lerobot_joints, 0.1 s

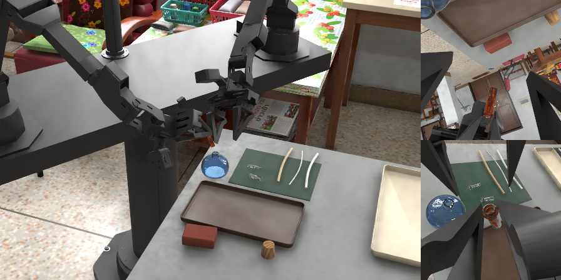R joints 27 25 102 79 46 27, 458 -110 161, 12 84 -52, 80 24 55, 13. L joints 54 37 83 155 -8 166, 450 -49 128, 51 -60 -61, 83 17 53, 66. Camera 1328 -737 860, -67 49 -55, 58 81 2
{"right_j1.pos": 26.7, "right_j2.pos": 24.5, "right_j3.pos": 102.4, "right_j4.pos": 79.5, "right_j5.pos": 45.6, "right_j6.pos": 26.8, "right_grip.pos": 20, "left_j1.pos": 54.2, "left_j2.pos": 37.2, "left_j3.pos": 82.9, "left_j4.pos": 154.6, "left_j5.pos": -8.3, "left_j6.pos": 166.0, "left_grip.pos": 100}

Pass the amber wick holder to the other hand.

{"right_j1.pos": 26.8, "right_j2.pos": 24.5, "right_j3.pos": 102.9, "right_j4.pos": 79.6, "right_j5.pos": 45.2, "right_j6.pos": 29.7, "right_grip.pos": 4, "left_j1.pos": 54.0, "left_j2.pos": 30.9, "left_j3.pos": 92.3, "left_j4.pos": 153.8, "left_j5.pos": -8.3, "left_j6.pos": 167.0, "left_grip.pos": 100}
